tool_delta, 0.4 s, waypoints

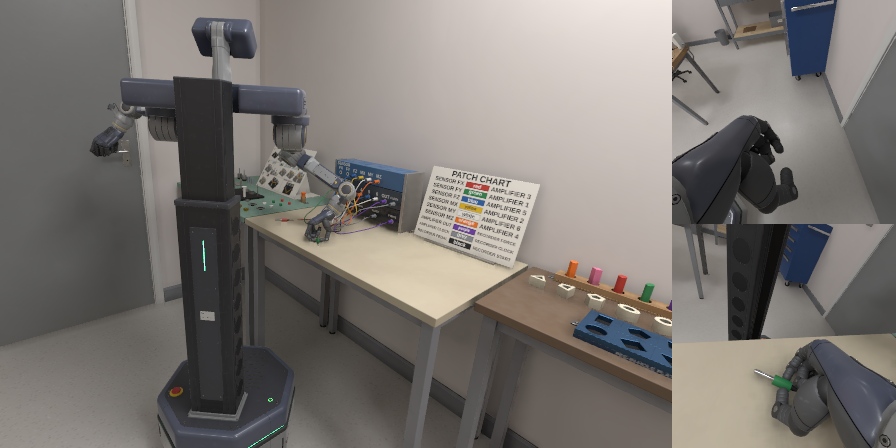R -42 500 1302, 3 96 -29, -100 0 -9, 3, tips 18 34 106, 18 59 108, 6 44 74, -10 40 66, -22 39 60. L -980 249 1552, -26 90 35, 53 -17 83, 11, tips 17 -28 107, 17 -66 107, 6 -43 74, -10 -41 66, -22 -39 59. Base. Camera 496, 2 30 95, 100 -6 0

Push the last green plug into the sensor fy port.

R499499502500500500497t503521488i504480488m500500495r500500495l501501496 L500500500t500500500i500500500m500500501r500500499l500501500 B500500500
